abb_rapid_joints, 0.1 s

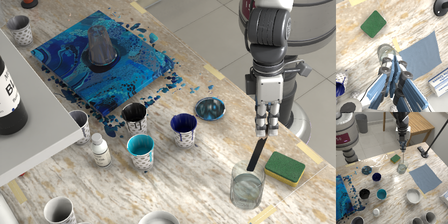R joints -37 48 77 9 43 68, 524 402 256, 12 23 -97, 60 76 25, 1. Torso joints 276. Camera 1056 825 1133, -34 -54 -77, -80 60 -6
MoveAbsJ [-36.6,48.0,76.6,9.4,42.6,68.0], vmax, fine, tool0;
g_MoveTo 0.9;
Set_torso [276.3];

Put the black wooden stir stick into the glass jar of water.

MoveAbsJ [-36.2,51.9,75.4,10.1,39.8,66.8], vmax, fine, tool0;
g_MoveTo 0.0;
